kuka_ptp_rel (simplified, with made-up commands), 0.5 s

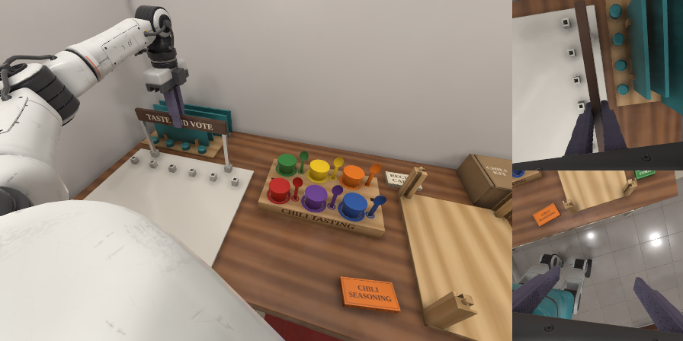R joints 157 55 -114 114 -44 105 -122, 299 -250 386, 0 0 -100, 0 -100 0, 128. L joints 86 76 -71 60 -98 102 -81, 420 641 176, 0 0 -100, 90 44 0, 14. Torso joints 372. Base. Head 43 42. Camera 131 56 527, 54 50 -67, 68 -74 0

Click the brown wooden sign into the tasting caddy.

R: PTP_REL {A1 0.04, A2 0.20, A3 -0.02, A4 0.08, A5 -0.05, A6 0.06, A7 -0.05}
L: PTP_REL {A1 4.11, A2 -1.34, A3 1.42, A4 -1.18, A5 -2.42, A6 4.90, A7 -0.41}
L: GRIP(7.7)
